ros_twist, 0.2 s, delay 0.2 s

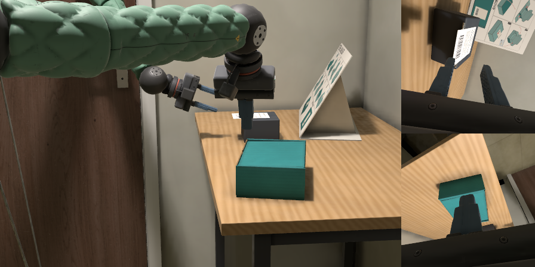R 754 -95 212, 2 43 -90, -100 4 0, 0. L 612 561 123, 93 15 -35, 34 5 94, 40. Base. Camera 830 -1204 471, -15 96 -25, 99 15 -2

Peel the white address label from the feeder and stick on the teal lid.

right_twist: {linear: {x: -0.003, y: -0.001, z: 0.002}, angular: {x: 0.00, y: 0.00, z: 0.00}}
right_gripper: {position: 0.000}
left_twist: {linear: {x: -0.001, y: -0.002, z: 0.002}, angular: {x: 0.00, y: 0.00, z: 0.00}}
left_gripper: {position: 0.040}
cmd_vel: {linear: {x: 0.000, y: 0.000}, angular: {z: 0.00}}
